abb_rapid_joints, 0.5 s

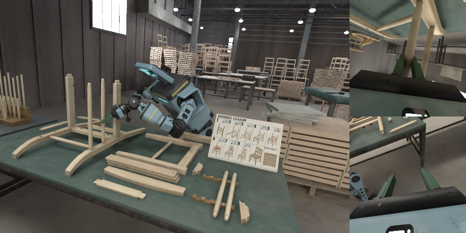R joints 0 55 84 52 109 -108 91, 221 -752 679, 75 44 -49, 51 -86 0, 68. L joints 101 45 -39 97 39 -64 31, 763 317 803, 87 -8 -48, 9 100 -1, 20. Torso joints 148. Base. Camera 1007 1545 1182, -49 -83 -26, -87 49 8
T_ROB_R: MoveAbsJ [0.1,54.8,84.2,52.1,109.4,-108.0,90.5], vmax, fine, tool0;
T_ROB_R: g_MoveTo 67.7;
T_ROB_L: MoveAbsJ [100.8,45.1,-39.0,96.7,38.7,-64.0,30.9], vmax, fine, tool0;
T_ROB_L: g_MoveTo 19.9;
Set_torso [148.3];
Set_base [0.0,0.0,0.0];

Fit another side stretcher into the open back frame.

T_ROB_L: MoveAbsJ [99.5,45.2,-39.0,96.8,38.0,-62.9,31.2], vmax, fine, tool0;
T_ROB_L: g_MoveTo 0.0;
Set_base [-0.2,-0.1,0.0];
